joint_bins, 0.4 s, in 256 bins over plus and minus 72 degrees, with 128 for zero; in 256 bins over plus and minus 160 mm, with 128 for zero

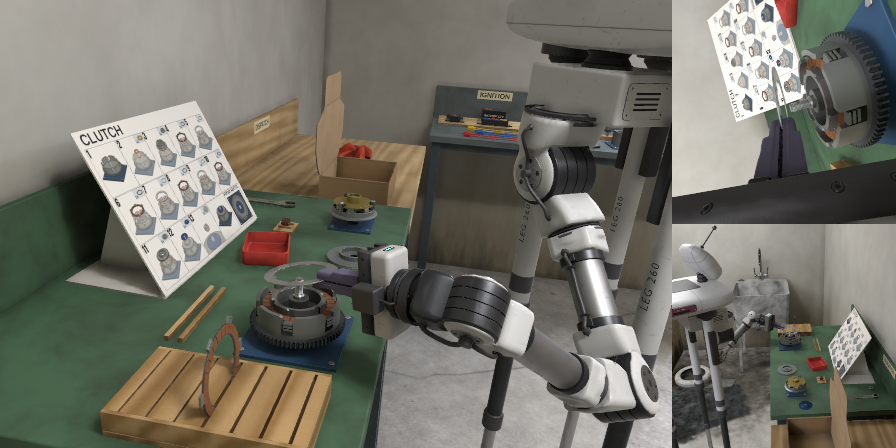R joints -90 40 65 117 70 74 138, 680 69 84, 46 -87 -18, -7 16 -98, 1. Torso joints 600. Base. Camera 954 712 424, -37 -86 -35, -92 38 6

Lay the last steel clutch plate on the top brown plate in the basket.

128 127 128 127 127 129 129 0 128 128 128 128
